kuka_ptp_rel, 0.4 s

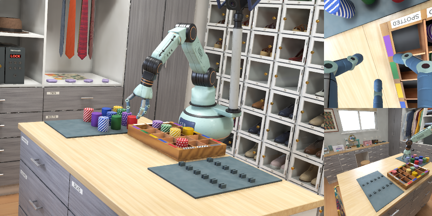R joints -24 36 82 -19 52 -98, 565 196 135, 18 -15 -97, -66 72 -23, 64, tips 0 -40 146, 35 20 146, -34 20 147. Torso joints 299. Base. Camera 1680 1922 601, -58 -79 -20, -81 57 10

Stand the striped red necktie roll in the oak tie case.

PTP_REL {A1 10.99, A2 -0.48, A3 -0.38, A4 6.75, A5 0.04, A6 -11.46}
GRIP(64.4)
